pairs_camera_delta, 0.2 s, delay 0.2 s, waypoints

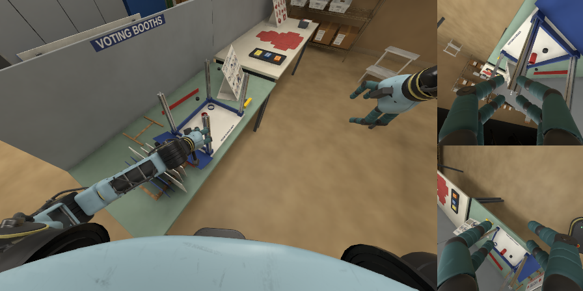R 425 -113 435, 11 4 99, -6 100 -4, 56, tips 19 -37 131, 19 36 131, -19 36 131, -19 -36 131. L -68 -50 616, 29 -35 89, -93 11 34, 18, tips 18 17 131, 19 -17 130, -19 -16 130, -19 18 130. Base. Camera 840, 0 -56 -83

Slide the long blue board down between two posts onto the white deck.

R: position x=+0 y=+0 z=+0 rotation rx=-0.2 ry=-0.1 rz=-0.2 grip=+1 thumb thumb_x=+0 thumb_y=-1 thumb_z=+0 index index_x=+0 index_y=+0 index_z=+0 middle middle_x=+0 middle_y=+0 middle_z=+0 ring ring_x=+0 ring_y=-1 ring_z=+0 | L: position x=-26 y=+105 z=+91 rotation rx=-16.2 ry=-3.4 rz=-27.4 grip=+3 thumb thumb_x=+0 thumb_y=+1 thumb_z=+0 index index_x=+0 index_y=-2 index_z=+1 middle middle_x=+0 middle_y=-2 middle_z=+1 ring ring_x=+0 ring_y=+1 ring_z=+1 | base forward=+0 left=+0 turn_left=+0.0
